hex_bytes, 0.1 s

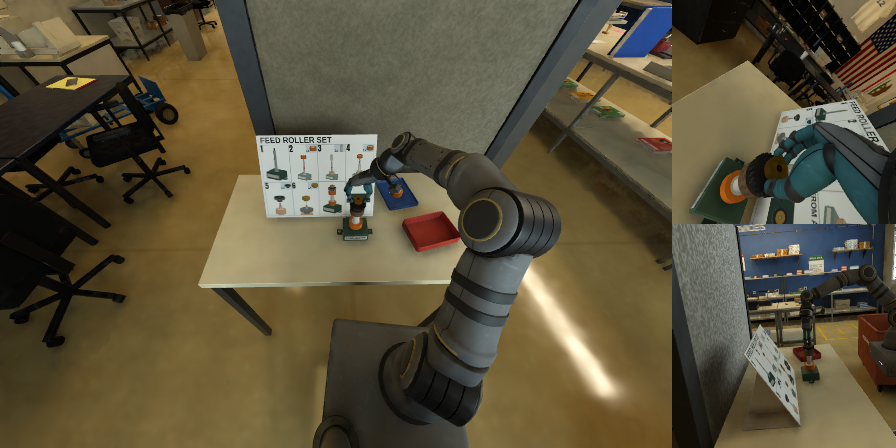R 70 511 493, 1 100 0, -97 1 25, 27, tips 11 18 105, 21 58 106, 5 59 105. Base. Camera 1510, 0 79 61, 100 0 0

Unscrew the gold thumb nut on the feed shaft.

800807802805807AA690A8008008007F37FC801800800800800800800
